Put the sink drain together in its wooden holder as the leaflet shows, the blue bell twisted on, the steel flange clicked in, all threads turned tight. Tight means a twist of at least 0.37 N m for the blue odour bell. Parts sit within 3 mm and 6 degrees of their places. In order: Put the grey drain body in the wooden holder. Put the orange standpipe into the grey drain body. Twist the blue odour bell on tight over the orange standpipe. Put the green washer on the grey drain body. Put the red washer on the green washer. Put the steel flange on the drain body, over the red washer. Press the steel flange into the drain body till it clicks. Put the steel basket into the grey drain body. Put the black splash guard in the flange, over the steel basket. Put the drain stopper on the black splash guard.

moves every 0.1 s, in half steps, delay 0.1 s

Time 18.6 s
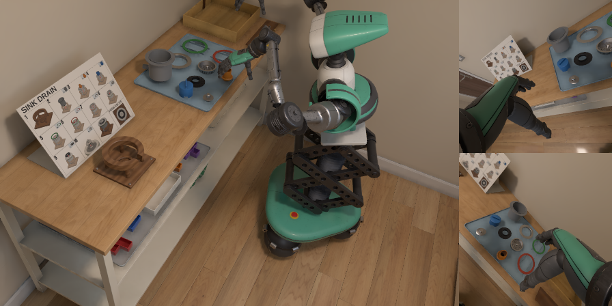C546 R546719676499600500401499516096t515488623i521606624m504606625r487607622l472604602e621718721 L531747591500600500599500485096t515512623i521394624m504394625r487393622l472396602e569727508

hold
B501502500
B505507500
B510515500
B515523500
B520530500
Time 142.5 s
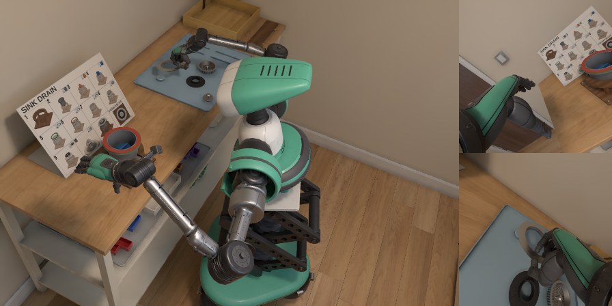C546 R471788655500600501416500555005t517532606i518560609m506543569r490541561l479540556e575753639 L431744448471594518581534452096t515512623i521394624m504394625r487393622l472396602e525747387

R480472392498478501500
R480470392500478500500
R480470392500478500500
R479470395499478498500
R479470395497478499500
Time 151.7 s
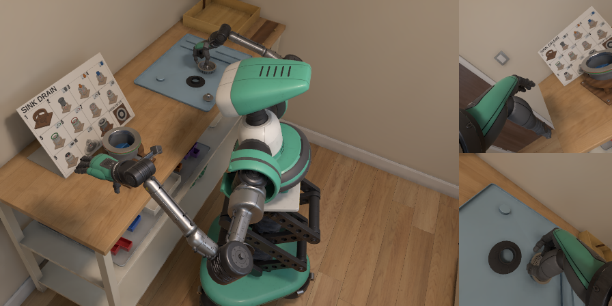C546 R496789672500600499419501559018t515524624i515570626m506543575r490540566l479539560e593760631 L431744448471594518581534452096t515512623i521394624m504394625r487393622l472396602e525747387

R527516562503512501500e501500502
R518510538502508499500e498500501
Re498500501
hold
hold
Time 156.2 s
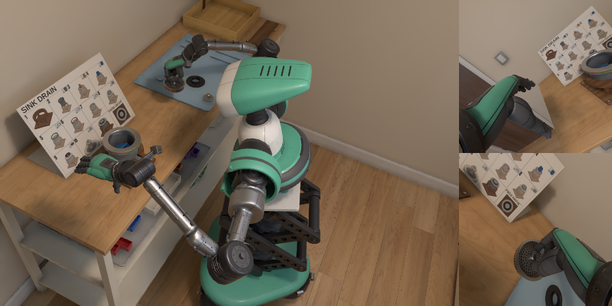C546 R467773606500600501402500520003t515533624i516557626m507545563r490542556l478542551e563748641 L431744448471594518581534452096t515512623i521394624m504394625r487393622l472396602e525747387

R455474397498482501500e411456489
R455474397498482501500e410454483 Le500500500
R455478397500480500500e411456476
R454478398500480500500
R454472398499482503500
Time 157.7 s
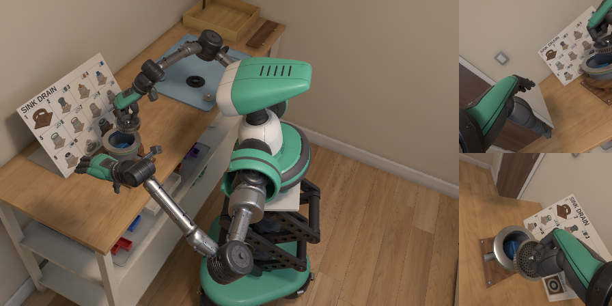C546 R433761528500600500405500468003t515533624i516557626m507545563r490542556l478542551e501726607 L431744448471594518581534452096t515512623i521394624m504394625r487393622l472396602e525747387

R485518467
hold
hold
hold
hold
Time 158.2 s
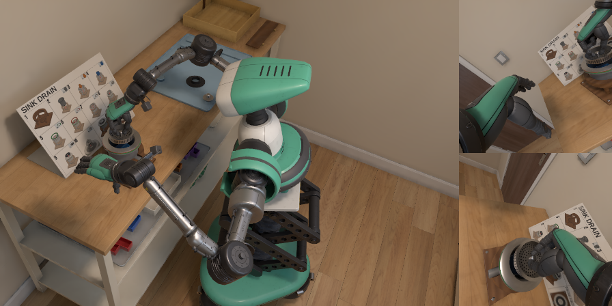C546 R429763519500600500406500465003t515533624i516557626m507545563r490542556l478542551e496727600 L431744448471594518581534452096t515512623i521394624m504394625r487393622l472396602e525747387

R500500500
hold
R500502500502500499500t502511496m500500499r500501500
R500506500505500496500
R500510500506500490500
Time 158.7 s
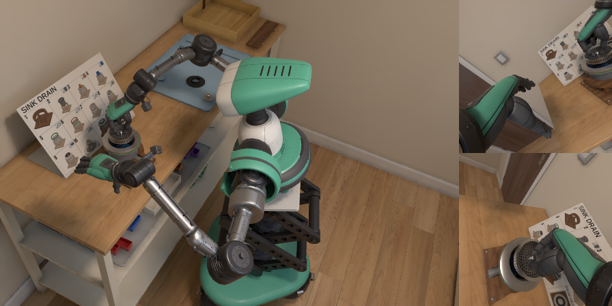C546 R429764519501600500406501465003t515533624i516557626m507545563r490543556l478542551e496727600 L431744448471594518581534452096t515512623i521394624m504394625r487393622l472396602e525747387

R499510498508500489500
R499510498508498489500
R499510498508498489500
R499512498508500489500
R499512498506500490500
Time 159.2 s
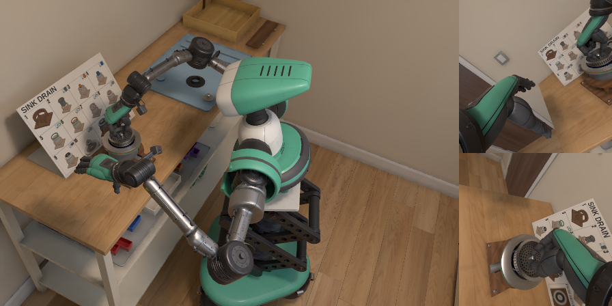C546 R429767519510599507407512465003t516533624i516557626m507545563r490543556l478542551e494727595 L431744448471594518581534452096t515512623i521394624m504394625r487393622l472396602e525747387

R499512498504500494500
R497510499502500495500
R497508499
R497504499500500500500
R496502500499500503500
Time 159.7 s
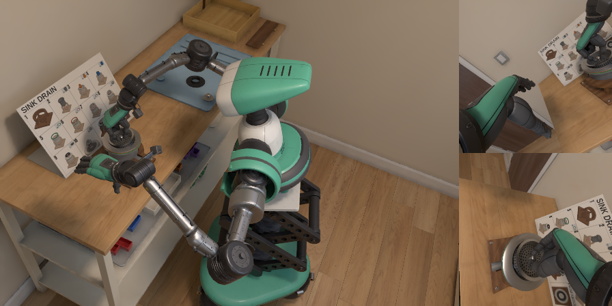C546 R429770519515598510408517465003t516533624i516557626m507545563r490543556l478542551e492728592 L431744448471594518581534452096t515512623i521394624m504394625r487393622l472396602e525747387

R498502501497500508500
R501504502495500513500
R505506502494500516500
R508508503493500514500
R507510501495500509500
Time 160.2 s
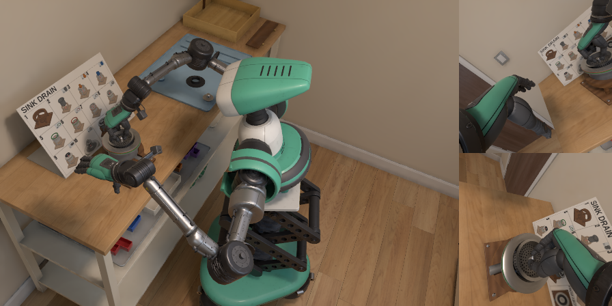C546 R429771519506600507407508465003t516533624i516557626m507545563r490543556l478542551e494729595 L431744448471594518581534452096t515512623i521394624m504394625r487393622l472396602e525747387

R503512501
R502512499
R500510500
R501510502
R500510500e502494499
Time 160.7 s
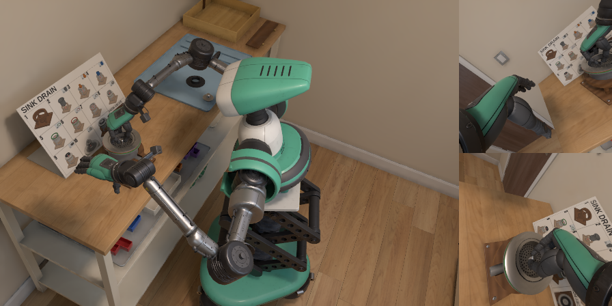C546 R429774519503600505406505465003t516533624i516557626m507545563r490543556l478542551e494730598 L431744448471594518581534452096t515512623i521394624m504394625r487393622l472396602e525747387

R502508499e503494501
R502502499e500500500
Re498506501
hold
hold
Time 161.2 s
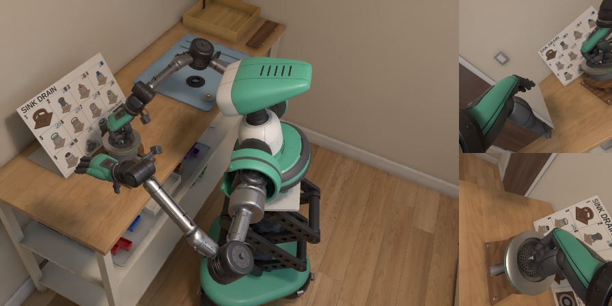C546 R429775519503600505407505465003t516533624i516557626m507545563r490543556l478542551e494730598 L431744448471594518581534452096t515512623i521394624m504394625r487393622l472396602e525747387

R500500500t501507498i501492497
R500502500t500502499i500498499
Rt500499500i500501500
R500496500t500499500i500501500
R502478499t500498500i500502500
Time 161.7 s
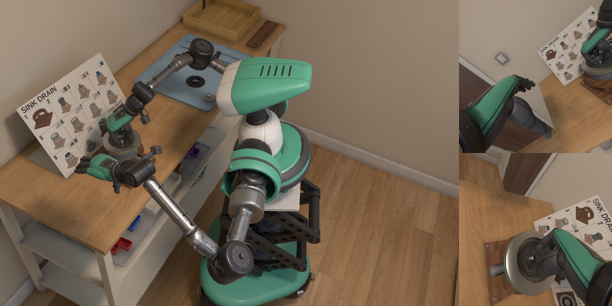C546 R429776519503600505407505465005t516531624i516558626m507545563r490543556l478542551e494730598 L431744448471594518581534452096t515512623i521394624m504394625r487393622l472396602e525747387

R504456503501502502500t500498500i500502500
R509442518501504502500t500494500i499508500m500500502r500499502l500499501
R517440541500506500500t500488501i499514500m500499505r500498504l500498504
R529462570500510500500t500484501i499517500m500497506r500499503l501498506e538482553
R539482592498516501500t500482501i500518500m500499506r500499506l500500504e553490574
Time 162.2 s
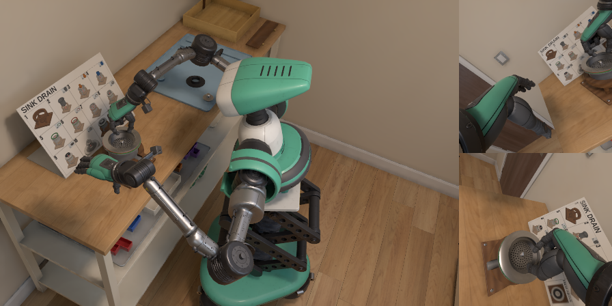C546 R431765524503600505405504468019t515523624i515569626m507544566r490541559l478540553e497727600 L431744448471594518581534452096t515512623i521394624m504394625r487393622l472396602e525747387

R545498605498518501500t500485500i500515500m500500506l500500502
R545500605500518500500t500492500m500501505r500499505l500500502
R545502605500516500500t500498500
R545502603499516498500i500501500e575514569
R546508602499518498500r500500501l500500501
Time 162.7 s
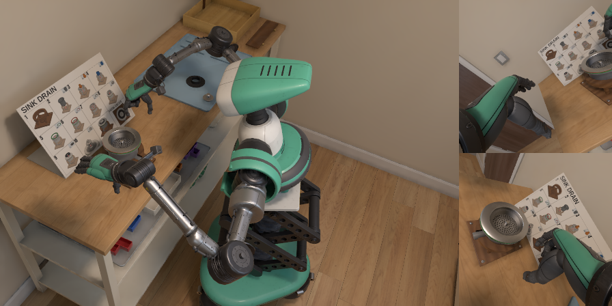C546 R442764550502600504402502482044t515507625i515587626m507543574r490540565l478540558e512728620 L431744448471594518581534452096t515512623i521394624m504394625r487393622l472396602e525747387

R546512602500518500500
R545518603500518500500l501500501
R545522603500516500500
R544526601500516500500
R543528599500516500500l500499501
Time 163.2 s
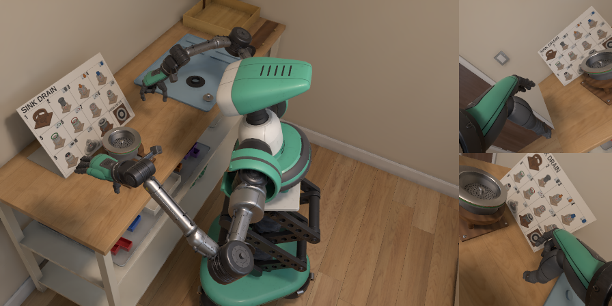C546 R453768576502600502400502497043t515507625i515587626m507544574r490540566l479540559e533736635 L431744448471594518581534452096t515512623i521394624m504394625r487393622l472396602e525747387

R543528599500516500500
R543530599500516500500
R545530600500516500500
R545530598500518500500
R543528599500518500500
